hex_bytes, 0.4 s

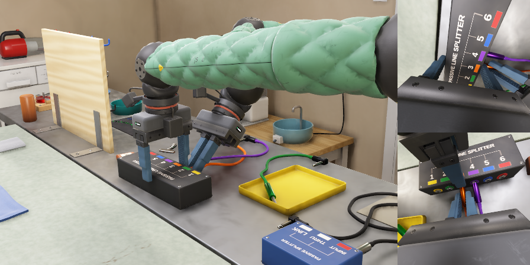R -23 395 983, -54 71 -45, -64 0 77, 11. L -81 379 936, 1 100 1, 77 -1 64, 80. Camera 1286, -1 31 95, 100 4 0

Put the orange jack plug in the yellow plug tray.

72C7FE721800800800FF68048077FC8008008005DC
